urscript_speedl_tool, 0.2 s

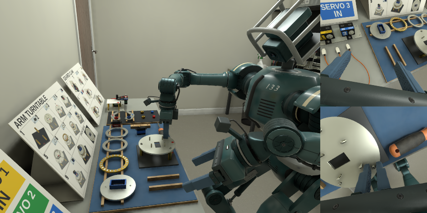R 37 417 757, 0 100 0, 11 0 99, 13. L 91 325 405, -72 64 26, 35 1 94, 91. Base. Camera 495, 1 36 93, 100 -3 0

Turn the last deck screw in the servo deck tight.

speedl(in_tool([0.000, 0.000, 0.000, 0.00, -0.01, -2.06]), a=5) # right
rq_move(225) # right
speedl(in_tool([0.000, 0.000, 0.000, 0.00, 0.00, 0.00]), a=5) # left
rq_move(44) # left
set_base([0.000, 0.000, 0.00])
